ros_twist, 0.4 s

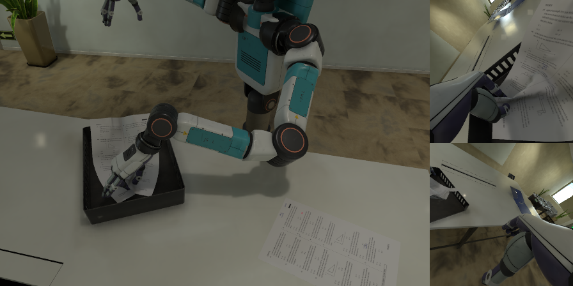R 423 -269 299, 0 0 -100, 100 0 0, 93, tips 15 -10 122, 21 103 119, 4 105 123, -13 105 119, -28 101 98. L 628 209 45, -2 -1 -100, -98 22 1, 5, tips 17 -39 121, 21 -59 122, 4 -59 123, -14 -121 111, -32 -110 92. Camera 770 831 703, -42 -63 -65, -84 54 1

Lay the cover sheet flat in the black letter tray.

right_twist: {linear: {x: 0.000, y: 0.000, z: 0.000}, angular: {x: 0.00, y: 0.00, z: 0.00}}
right_gripper: {position: 0.093}
right_thumb: {thumb_x: 0.000, thumb_y: 0.000, thumb_z: 0.000}
right_index: {index_x: 0.000, index_y: 0.000, index_z: 0.000}
right_middle: {middle_x: 0.000, middle_y: 0.000, middle_z: 0.000}
right_ring: {ring_x: 0.000, ring_y: 0.000, ring_z: 0.000}
right_little: {little_x: 0.000, little_y: 0.000, little_z: 0.000}
left_twist: {linear: {x: 0.004, y: 0.013, z: -0.047}, angular: {x: 0.02, y: -0.01, z: 0.00}}
left_gripper: {position: 0.005}
left_thumb: {thumb_x: 0.000, thumb_y: 0.000, thumb_z: 0.000}
left_index: {index_x: 0.000, index_y: 0.000, index_z: 0.000}
left_middle: {middle_x: 0.000, middle_y: 0.000, middle_z: 0.000}
left_ring: {ring_x: 0.000, ring_y: 0.000, ring_z: 0.000}
left_little: {little_x: 0.000, little_y: 0.000, little_z: 0.000}
